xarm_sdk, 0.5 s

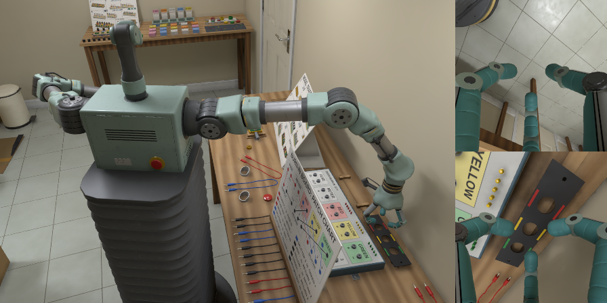R 32 -776 77, 1 1 -100, 26 -97 0, 44, tips 0 -30 132, 26 15 133, -26 15 132. L 457 271 77, 0 0 -100, 2 100 0, 41, tips 0 29 146, 25 -14 146, -25 -14 146. Base. Camera -891 -399 1016, 80 12 -58, 12 -99 -4
right.set_servo_cartesian([31.7, -776.1, 76.8, -179.8, -0.4, 15.1])
right.set_gripper_position(264)
right.move_thumb(0.0, -30.2, 132.4)
right.move_index(25.9, 14.9, 132.7)
right.move_middle(-26.1, 15.1, 132.4)
left.set_servo_cartesian([456.9, 270.5, 76.6, 179.8, 0.0, 179.0])
left.set_gripper_position(247)
left.move_thumb(0.0, 28.7, 146.5)
left.move_index(24.7, -14.0, 146.4)
left.move_middle(-24.9, -14.4, 146.5)
base.move(0.0, 0.0, 0.0)

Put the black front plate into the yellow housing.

right.set_servo_cartesian([31.7, -776.1, 76.9, -179.8, -0.4, 15.1])
right.set_gripper_position(786)
right.move_thumb(0.0, -77.1, 147.8)
right.move_index(66.5, 38.7, 147.5)
right.move_middle(-66.7, 38.9, 148.1)
left.set_servo_cartesian([457.0, 270.6, 76.5, 179.8, 0.0, 179.0])
left.move_thumb(0.0, 28.3, 146.4)
left.move_index(24.8, -14.1, 146.3)
left.move_middle(-24.9, -14.6, 146.4)
base.move(-0.1, 0.0, 0.0)
